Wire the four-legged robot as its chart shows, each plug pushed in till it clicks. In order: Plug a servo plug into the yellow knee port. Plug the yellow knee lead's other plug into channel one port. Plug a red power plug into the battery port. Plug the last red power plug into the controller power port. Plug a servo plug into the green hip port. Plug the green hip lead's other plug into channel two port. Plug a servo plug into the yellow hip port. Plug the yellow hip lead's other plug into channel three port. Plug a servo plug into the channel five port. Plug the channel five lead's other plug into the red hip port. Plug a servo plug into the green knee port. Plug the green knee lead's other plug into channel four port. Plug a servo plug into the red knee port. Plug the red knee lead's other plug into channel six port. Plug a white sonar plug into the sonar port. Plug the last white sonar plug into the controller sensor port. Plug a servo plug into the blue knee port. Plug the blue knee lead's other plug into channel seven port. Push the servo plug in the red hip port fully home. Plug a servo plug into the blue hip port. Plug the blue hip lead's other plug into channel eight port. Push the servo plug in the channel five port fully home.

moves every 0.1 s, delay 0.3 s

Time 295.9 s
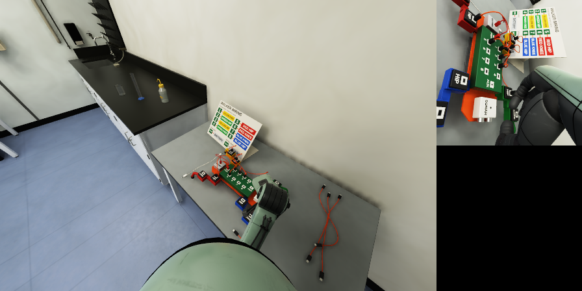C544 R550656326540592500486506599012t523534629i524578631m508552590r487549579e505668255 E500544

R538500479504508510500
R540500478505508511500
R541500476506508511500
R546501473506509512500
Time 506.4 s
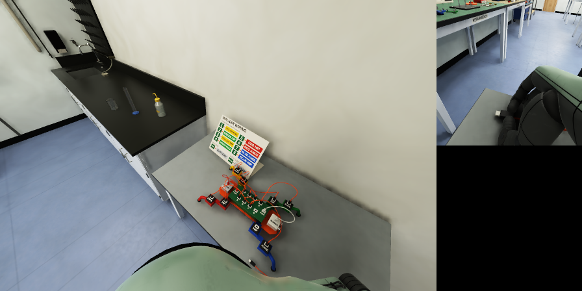C544 R612718207539587469434503425001t522542628i524569630m508554576r486551568e522664243 E476544

R486455512498494494500t501504499
R485456513497492492500t501506498i501495497
R483456514496491491500i501494497m500500499r500500499
R483454515494490490500t500507497i501493496
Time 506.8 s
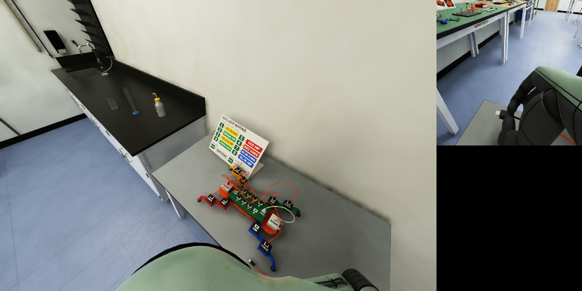C544 R610703210542586470436504423001t523541628i524569630m508554576r486552568e518665243 E476544

R483452516492490490500t501507497
R484452518491491491500
R487452520489493492500
R490452521487494492500
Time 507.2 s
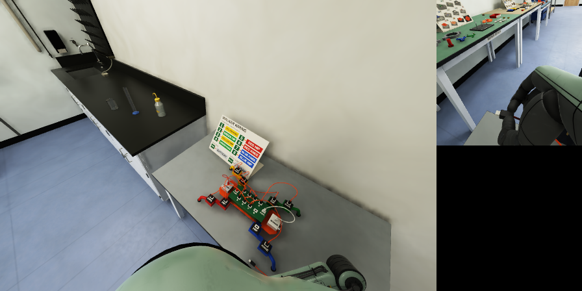C544 R603682216557577472448507415001t523542628i524569630m508554576r486551567e505668243 E476544

R495452522486494493500
R498452523485495494500
R502453524485496495500
R506456525487497498500
